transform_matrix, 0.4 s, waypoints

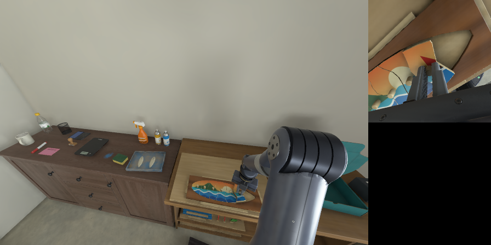R 457 -61 58, 0 0 -100, -36 -93 0, 11. Base. Camera 29 170 732, 84 16 -52, 19 -98 0
matrix: 0.932 -0.363 -0.004 0.457 -0.363 -0.932 0.000 -0.061 -0.004 0.002 -1.000 0.058; gripper: 0.011
base: 0.000 0.000 0.000

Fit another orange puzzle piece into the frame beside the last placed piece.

matrix: 0.932 -0.363 -0.004 0.457 -0.363 -0.932 -0.001 -0.061 -0.003 0.002 -1.000 0.052; gripper: 0.000
